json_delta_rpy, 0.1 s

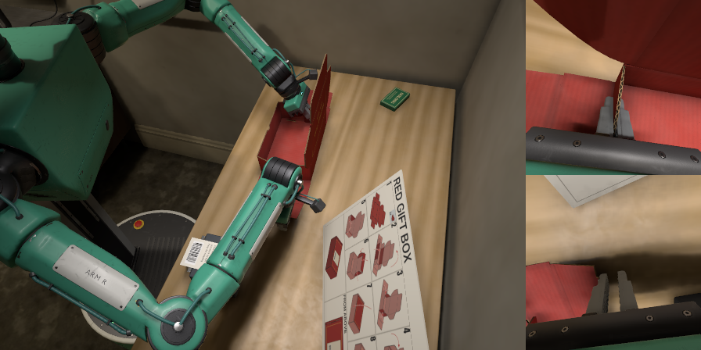R 588 -96 35, -1 -2 -100, -26 -97 2, 14. L 685 301 24, 55 -14 -82, -25 -97 0, 2. Base. Camera 618 -581 905, -9 59 -80, 100 3 -8

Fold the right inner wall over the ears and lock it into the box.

{"right": {"position": {"x": 1.3, "y": 5.5, "z": 6.8}, "rotation": {"roll": 1.0, "pitch": -0.6, "yaw": 0.0}, "grip": 0.14}, "left": {"grip": 0.00}}
